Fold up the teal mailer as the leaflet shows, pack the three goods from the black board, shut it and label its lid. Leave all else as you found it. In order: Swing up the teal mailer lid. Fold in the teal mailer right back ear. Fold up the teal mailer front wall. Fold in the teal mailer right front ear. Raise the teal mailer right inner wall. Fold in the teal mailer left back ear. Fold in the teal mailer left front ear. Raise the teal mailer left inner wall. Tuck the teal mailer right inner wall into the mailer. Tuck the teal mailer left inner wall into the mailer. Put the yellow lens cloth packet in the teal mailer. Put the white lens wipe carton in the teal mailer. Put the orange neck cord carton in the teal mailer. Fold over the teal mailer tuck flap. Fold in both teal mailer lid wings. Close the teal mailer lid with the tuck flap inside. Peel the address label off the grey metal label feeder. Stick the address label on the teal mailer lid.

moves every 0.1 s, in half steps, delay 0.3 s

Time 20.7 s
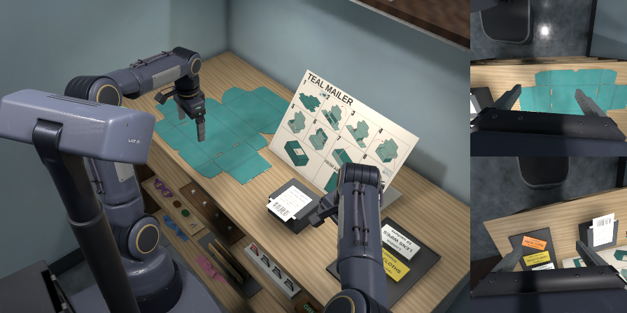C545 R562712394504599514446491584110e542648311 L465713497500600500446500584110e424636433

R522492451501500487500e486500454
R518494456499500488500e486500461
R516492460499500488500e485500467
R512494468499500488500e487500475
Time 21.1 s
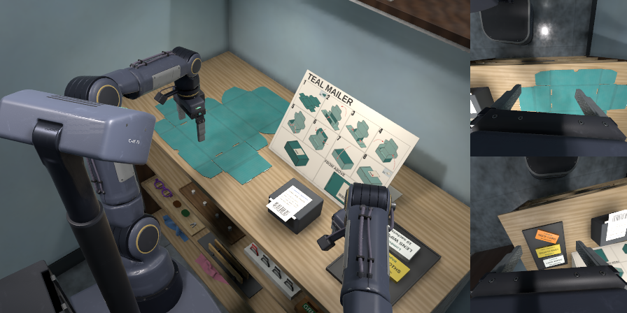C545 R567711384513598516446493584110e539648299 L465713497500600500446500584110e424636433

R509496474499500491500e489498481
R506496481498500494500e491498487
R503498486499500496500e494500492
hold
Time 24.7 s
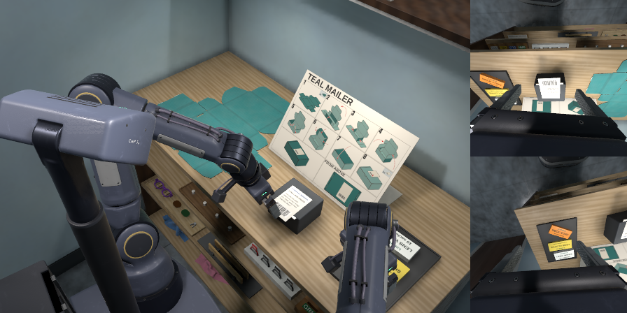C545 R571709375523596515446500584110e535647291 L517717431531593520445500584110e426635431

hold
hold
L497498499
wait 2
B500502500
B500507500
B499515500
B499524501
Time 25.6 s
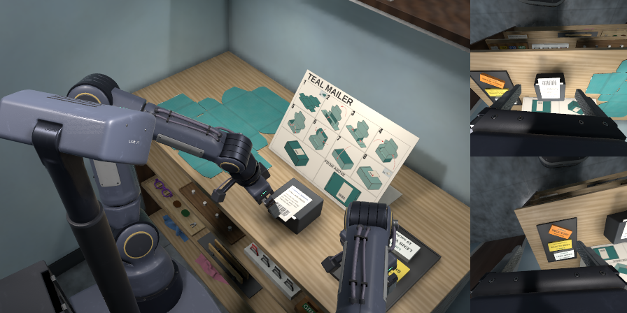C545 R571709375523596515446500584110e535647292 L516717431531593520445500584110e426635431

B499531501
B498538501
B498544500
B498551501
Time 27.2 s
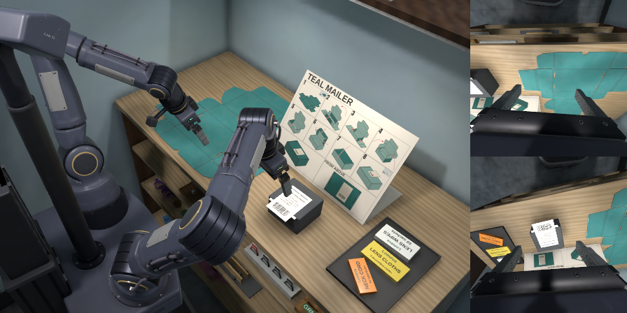C545 R520709448523596515445500583110e482647367 L465717503531593521445500583110e372635505

B498551501
B498546500
B498539500
B499532501
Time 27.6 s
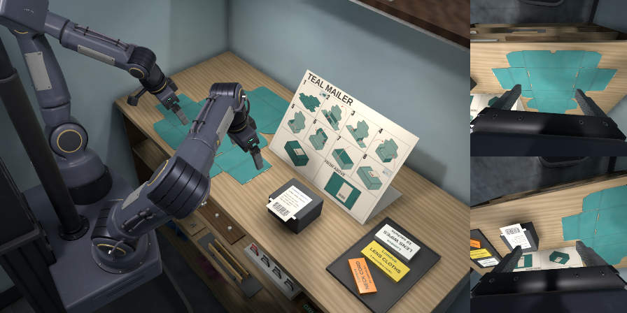C545 R504709470523596515444500583110e468647388 L448717525531593521444500583110e356635525

B499525501
B499517500
B500509500
hold
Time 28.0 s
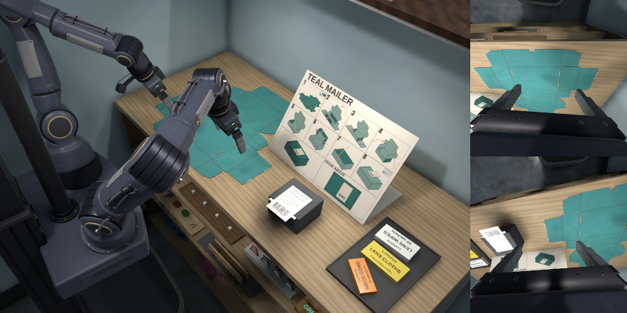C545 R494709483523596515444500583110e459647400 L439717538531593521444500583110e348635537

hold
hold
hold
hold
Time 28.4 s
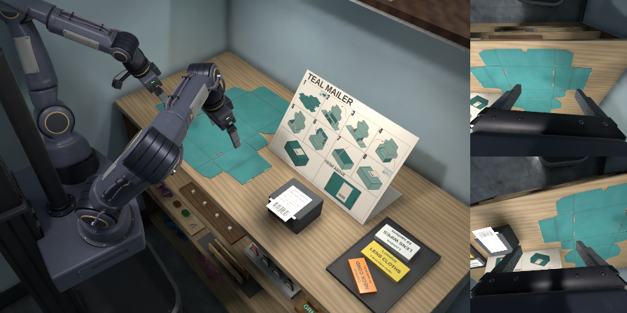C545 R492709486523596515444500583110e458647402 L437717541531593521444500583110e346635539

hold
hold
R521532524496498505460 L517528539498498508460
R545568552492496510460 L535556583495494518460
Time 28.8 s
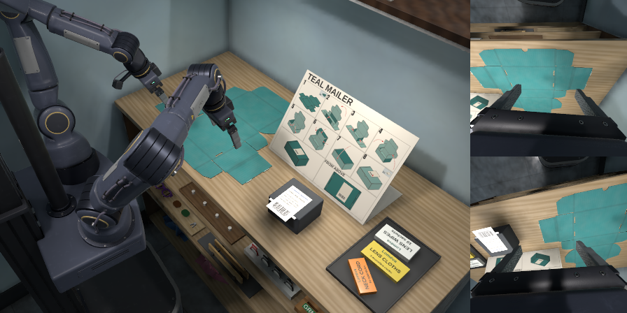C545 R492709486523596516444500583110e458647402 L437717541531593521444500583110e346635539

R558586567491494511460 L547572604494492523460
R555580562492494510500e585572575 L543566599495494521460
R551578557492496510500e574576576 L538564595496494519460
R551578557492496510460e558574581 L538564595498494521460
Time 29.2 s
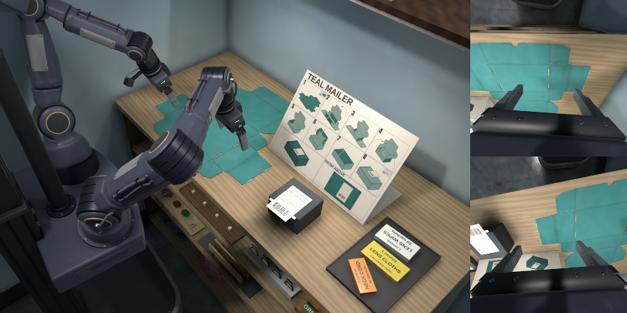C545 R501721495516598511442500582109e473657412 L444727555519596519441496581089e361638548

R552578559492494510460e547576586 L542564597498494521460
R554578560492494510460e538578590 L542566597496492519460
R555580559492496510460e528580597 L541566598496492519469
R549574554492496510463e516578594 L537562589498494518500
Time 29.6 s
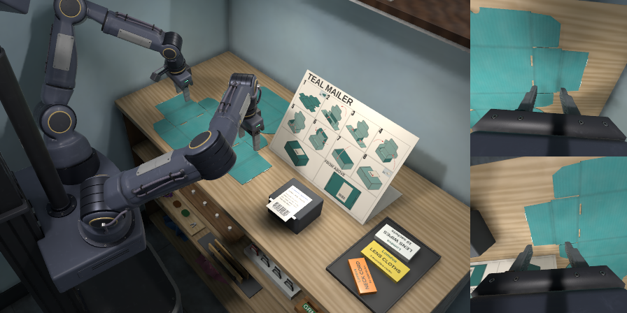C545 R513739508507600506439500579051e487674430 L453741576503599516439489579031e381650561

R531562535 L524552556498498511500
R510544510 L508538519
R499524498 L499520498502500499500
R498514497 L497512495
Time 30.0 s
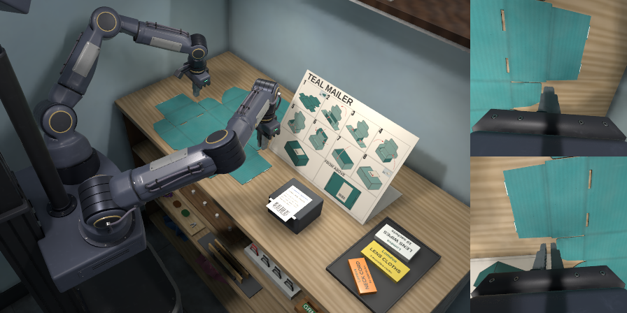C545 R523756519499600500437500577000e491689448 L461755594489599513438483576000e397667569

R492504498 L499506491
R482500495500500500500 L494500485
R469498483500502500500 L486496476500502500500
R459498468500504500500 L474498472500504500500
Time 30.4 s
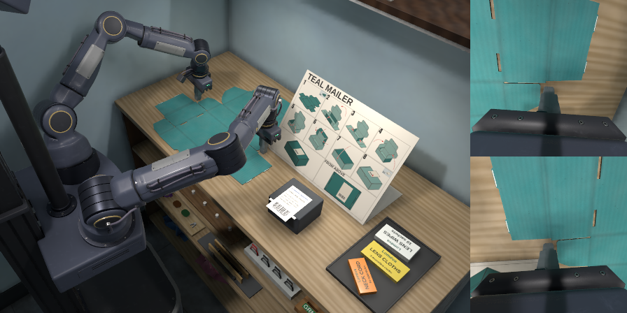C545 R522759519500600500437500577000e491690447 L461759594489598513438483576000e398669569

R454498461500506500500e503482454 L471498472500506500500
R454498461500506500500e502486457 L470498474500506500500
R456500465500506500500 L472498473500506500500
R456498465500506500500 L470498474500506500500
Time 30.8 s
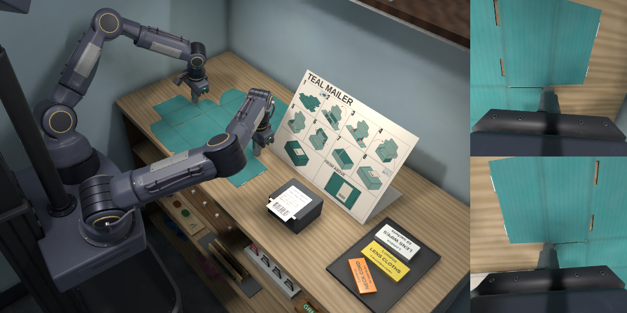C545 R514759514500600500439500579000e492686440 L456759589489598514440482578000e394664568

R455498463501506502500 L470498474500506500500
R459496465501506502500 L473496475500504500500
R477478477 L484480487
R499462496498498501540 L494464495501502497540
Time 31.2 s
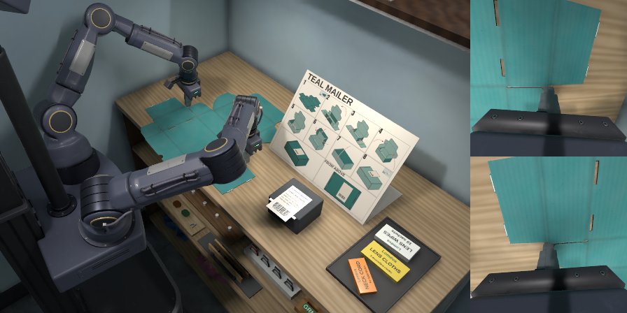C545 R505759506501600501442500582000e490681431 L450759583490598514444482581000e390660567

R508464519498482501540e501504516 L487466467501504487540e459470489
R509472538501468502540e507518532 L474474430504506473540
R511478544501462502540e507520542 L464478413505508468540
R512480545501460502540e504518545 L465478410505508468540
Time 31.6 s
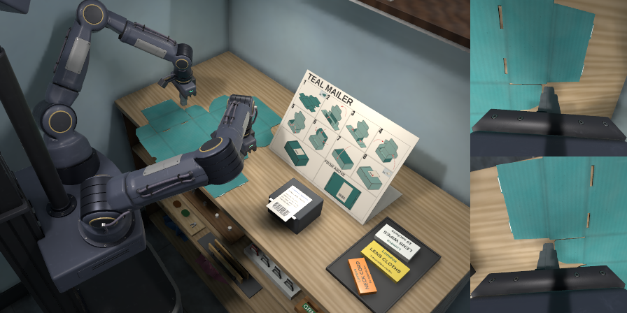C545 R503753506499600500436499577008e489678429 L447753577498599516445486582000e384654565

R510480546500458500540e503520551 L468480408505508468540
R512482545500458500540 L472484410503508469540
R513486544501460502540 L486490413504508473540
R516490545501460502528 L501498410506506477540
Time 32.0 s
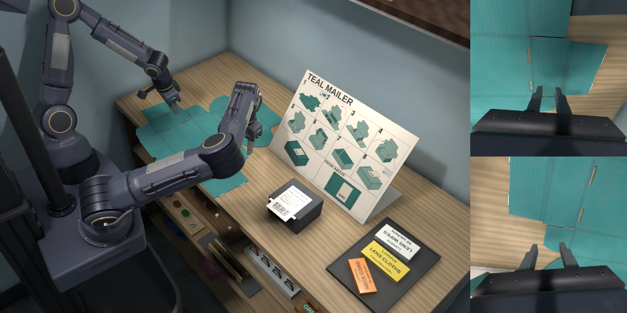C545 R506749515498600500418498557058e490682439 L440749559520596519447494585039e368643555

R519496542501460502500 L520510413508504483532
R522502543501460502500 L533516414507502485500
R527508542502460499500 L539518412507502485500
R527512540502460499500 L537518419507502485500
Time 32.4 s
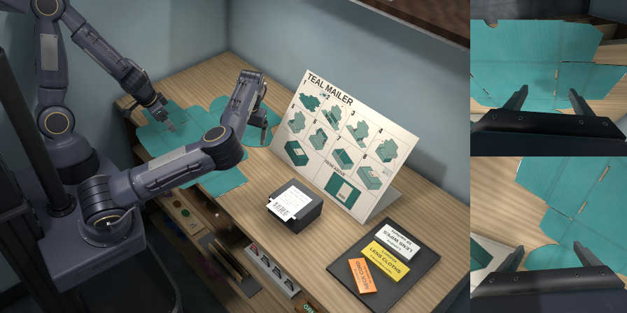C545 R510747526496600500404496526100e489686450 L442749538539589522451499587100e369639547

R528514541501460502500 L523526448505502489500e574522491
R528516541501460502500 L506532484
R526516541502462499500 L498534501
R524512535502466499500 L498530501
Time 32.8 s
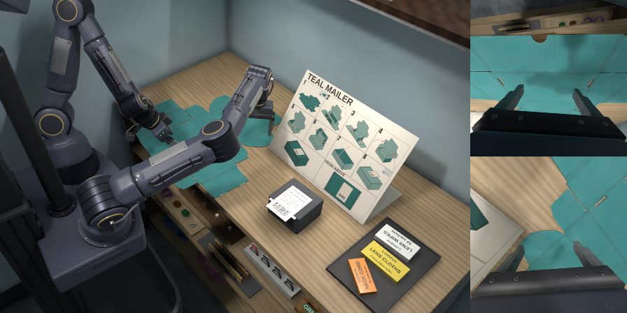C545 R516750534495600499400495500100e486693463 L448754524546585526453499588100e387642543

R515506521500478500500 L497516499
R507504510500488500500 L497518499
hold
hold
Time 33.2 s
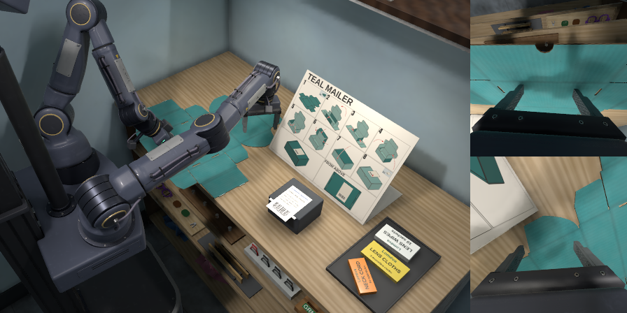C545 R521753542494600499403494476100e478700479 L448758524548584526453500588100e392644544

hold
R500516500 L497520499
R500532500 L497522499
R499530498
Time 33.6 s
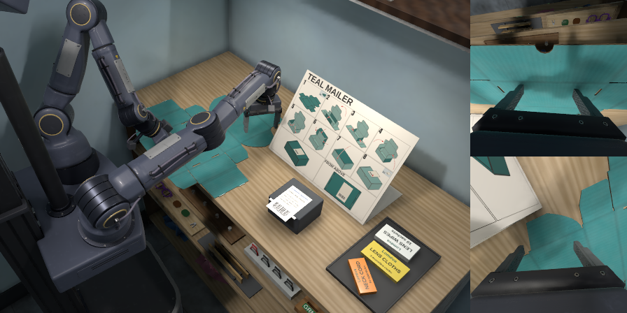C545 R521753542495600499404494474100e478700480 L448758524548584526453500588100e392644544

R499518498
R491508497
R484504494
R481502494
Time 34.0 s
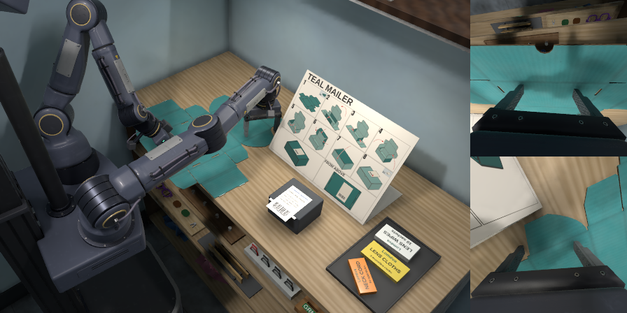C545 R521759542495600499403495474100e479703479 L448758524548584526453500588100e392645544

R482502495
hold
hold
R488496496
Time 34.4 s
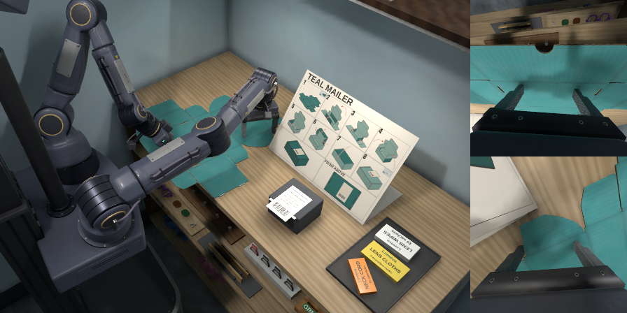C545 R519759541496600499403496475101e482700474 L448758524548584526453500588100e392645544

R488488496
R485470496e499494496
R481456494
R479450490
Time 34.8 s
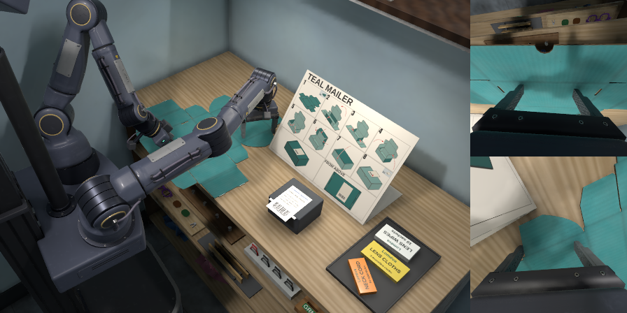C545 R519758541496600499403496474102e482700473 L448758524548584526453500588100e391644544

R475450488
R472454488504498509500
R507516503500500500500 L503500501500500500500
R512538506
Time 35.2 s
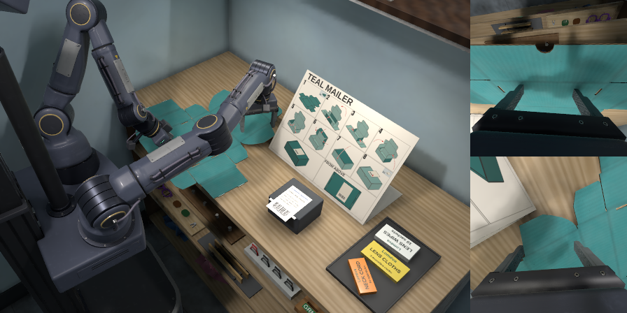C545 R517748540497600500403497475102e483695471 L447758524548584526453500588100e391644544

hold
L497500499
hold
R502508499 L497502499
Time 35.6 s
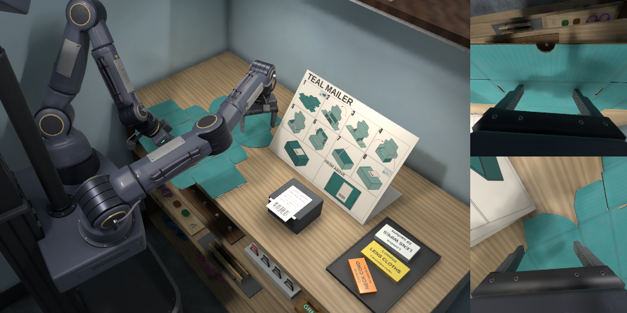C545 R518750540497600500403497475100e482696472 L448757524548584526453500588100e391644544

R509524503498502504500 L498508501
R512534504 L500514500
R505532504 L501518502
R502524499 L502520503
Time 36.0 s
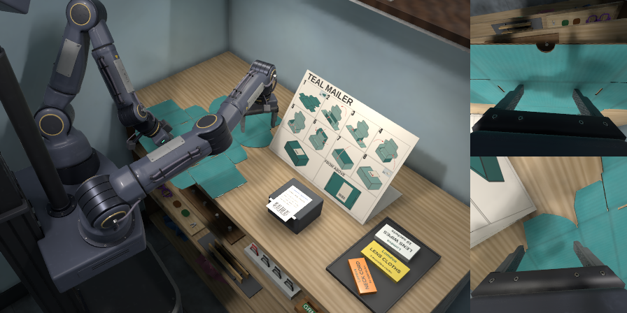C545 R519753540496600499403496475100e481698474 L448757524549584526453500588100e391644544

R500520500
R496514498
R488506496
R481502494
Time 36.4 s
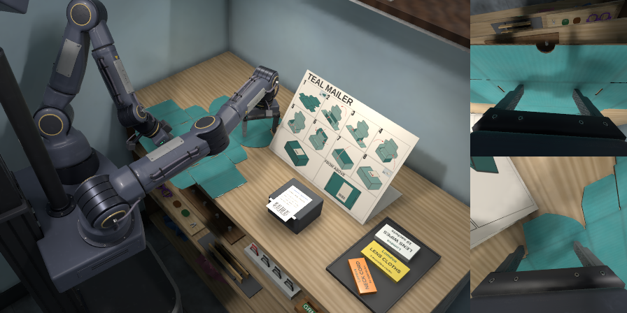C545 R520758541495600499403495476100e481702476 L448758524549583526453500588100e392645544

R481502494
R487502495
hold
L502520503
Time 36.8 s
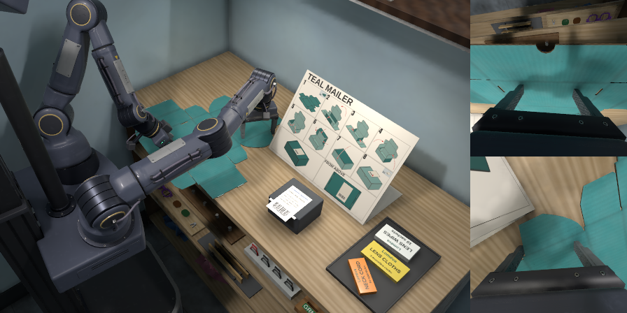C545 R518759541497600499403497475102e483700472 L448758524549583526453500588100e392644544

hold
hold
R488494496
R488486496
R486470497
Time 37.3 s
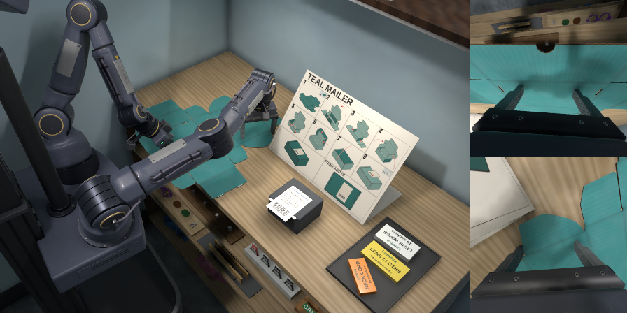C545 R518759541497600500403497475102e484700471 L448758524549583526453500588100e392644544

R484456494
R479448490e500480493
R475450488499500506500
R473454485502498511500
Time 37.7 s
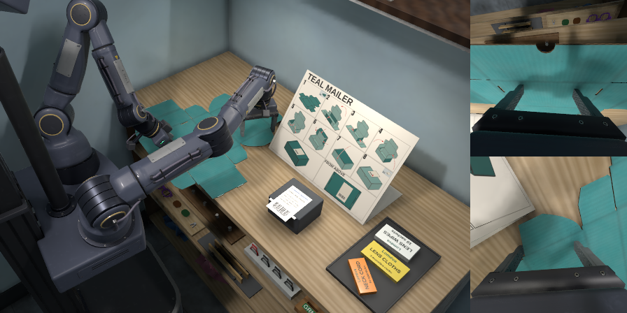C545 R518753540497600500403497476102e483697471 L448758524549583526453500588100e392644544

R474462486506496513500
R496490498498498508500
R521522510491502501500
R525552515492502498500
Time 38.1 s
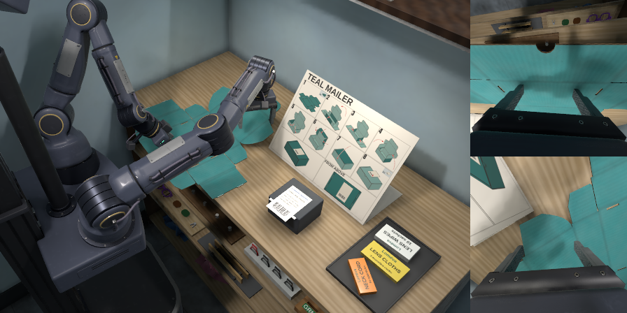C545 R516743538495600504403496474102e485692466 L448758524549583526453500589100e392644544

R520568511
R511550505
R504522502
hold
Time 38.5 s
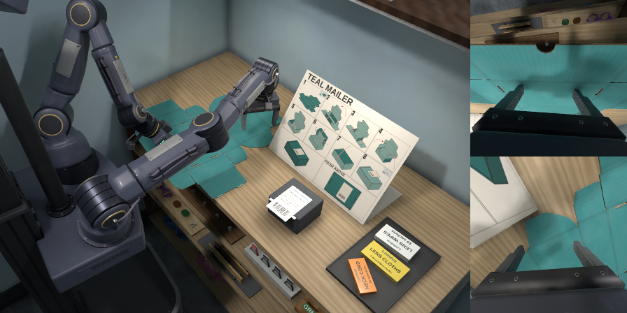C545 R520753541495600499403495475100e480699476 L448758524549583526453500589100e392645544

hold
hold
hold
hold
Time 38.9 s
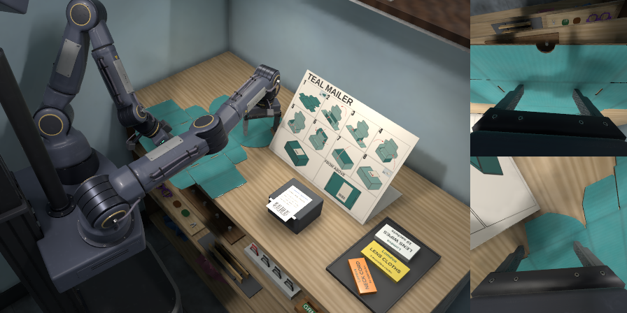C545 R521756541495600499403495475100e480701477 L448758524549583526453500589100e392645544

R500500500
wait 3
R499510498 L502522503
R497518495 L502524503
R497516495
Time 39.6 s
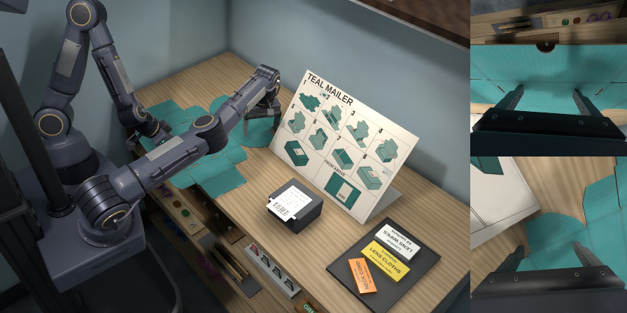C545 R521756541495600499403495475100e480701477 L448758524549583526453500589100e392645544

R495510496
R489506498
R483504497498500501500
R482504498
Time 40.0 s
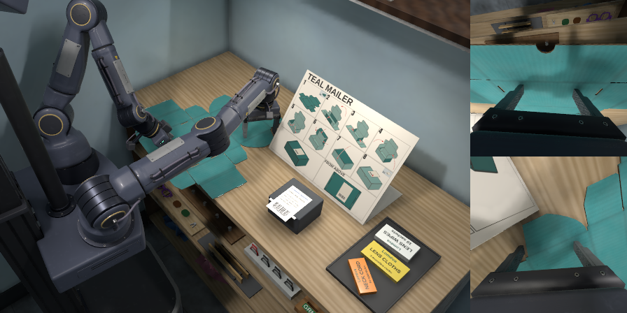C545 R520759541495600499403495475101e482701475 L448758524549583526453500589100e392645544

R486504497
R489504498
hold
hold
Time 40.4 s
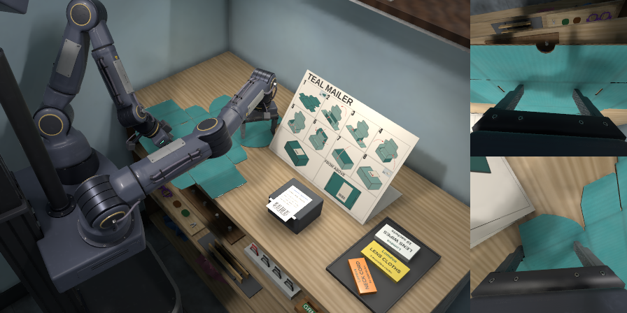C545 R518759540496600499403496476101e483700472 L448758524549583526453500589100e392645544

R489498498
R489494498
R489488498
R489484498
hold
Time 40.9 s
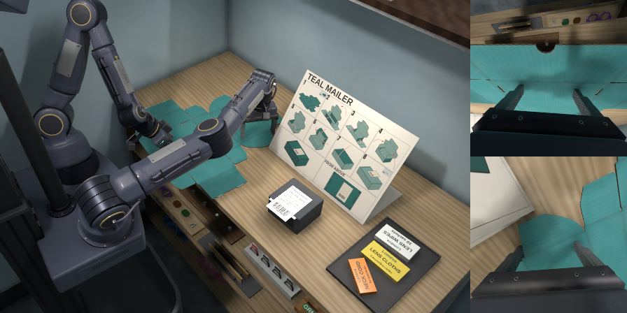C545 R518759540496600499403496476102e483699472 L448758524549583526453500589100e392645544

R489496498
hold
hold
R488486496
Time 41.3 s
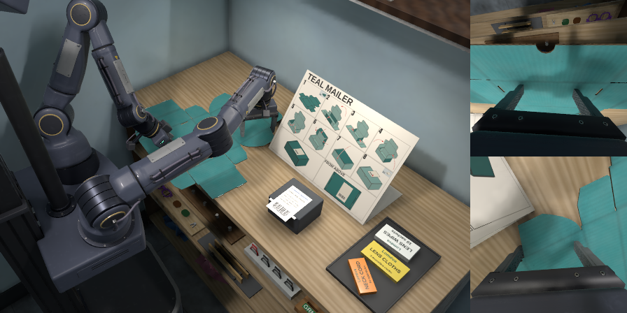C545 R518756540496600499403496476102e483698472 L448758524549583526453500589100e392645544

R485472496e500494500
R482466495
R481470494498500504500
R480470492499500506500
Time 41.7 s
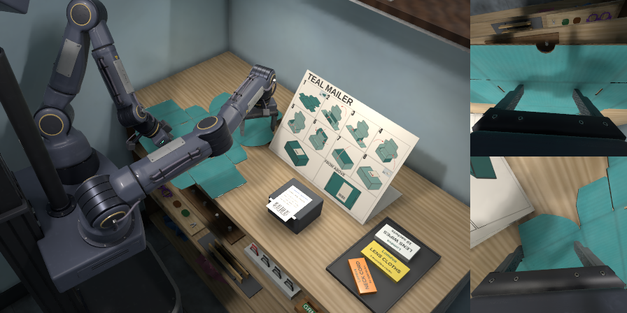C545 R518753540497600499403497476102e483697471 L448758524549583526453500589100e392645544

R479470490502498506500
R478474489504498509500
R478476489505498511500
R482488491
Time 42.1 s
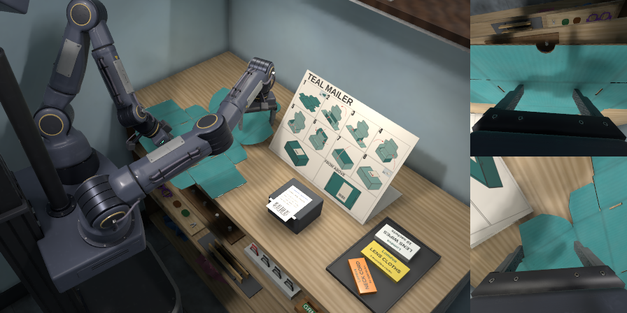C545 R516746539496600501403497476102e484693468 L448758524549583526453500589100e392645544

R487498495499498506500
hold
hold
R485494493500498507500
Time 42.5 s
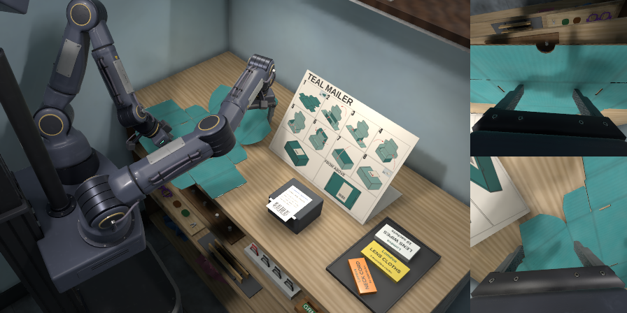C545 R514742538494600504403495475102e485691465 L448758524549583526453500589100e392645544

R485490493501498509500
R511508505494500502500
R536534517485502493500
R537562518487504495500
R523574513494502499500
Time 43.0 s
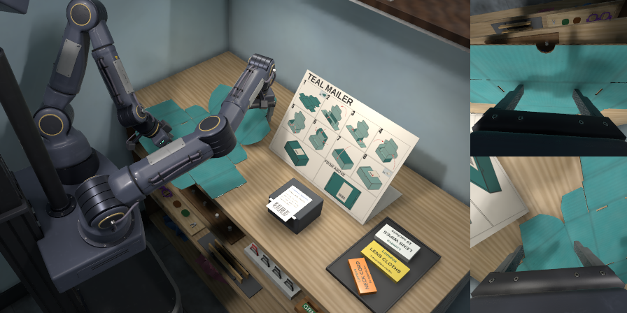C545 R514741537492600505404493474101e484691466 L448758524549583526453500589100e392645544

R512558506
R504526502
R503508501
hold
